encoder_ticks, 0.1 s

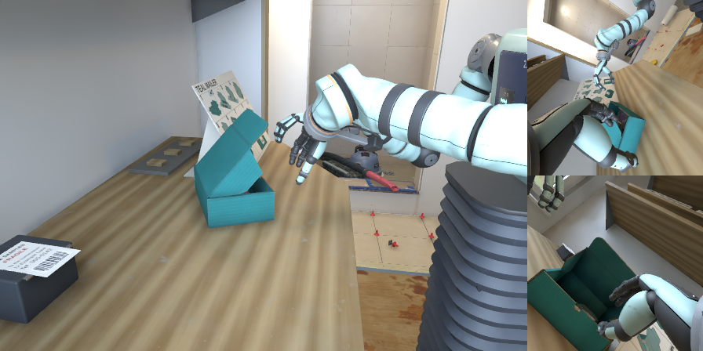R joints 26 9 -12 109 28 -60 20, 572 -83 137, 57 24 -79, 73 30 61, 36, tips 12 15 104, 18 64 106, 4 64 105. L joints 56 67 -45 100 117 -59 -39, 535 197 168, 36 -9 -93, -11 98 -14, 56, tips 13 -5 105, 18 -73 105, 3 -74 105. Torso joints 275. Base. Camera 525 897 416, 10 -93 -35, -99 -11 0
2346,2154,1908,3293,2369,1371,2277,36,12,15,104,18,64,106,4,64,105,2689,2811,1540,3183,3384,1379,1606,56,13,-5,105,18,-73,105,3,-74,105,275,0,0,2048

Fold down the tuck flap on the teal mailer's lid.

2438,2194,1895,3213,2439,1251,2358,36,12,15,104,18,64,106,3,64,105,2688,2812,1541,3177,3395,1372,1599,56,13,-5,105,18,-73,105,3,-74,105,275,0,0,2048
